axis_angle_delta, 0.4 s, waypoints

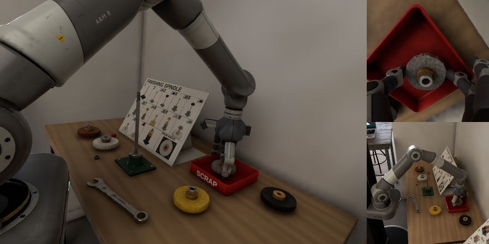R 638 214 36, 0 0 -100, 49 87 0, 77, tips 0 -55 176, 30 95 176, 0 45 177, -30 99 175. Camera 199 -324 374, 42 86 -28, 91 -41 11

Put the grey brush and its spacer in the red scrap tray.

position: 0.0 0.0 -0.6; rotation: 0.46 -0.81 0.35 0.2; gripper: 6.3; thumb: 0.0 1.2 0.0; index: 0.0 0.0 0.0; middle: 0.0 -1.8 -0.3; ring: 0.0 0.0 0.0
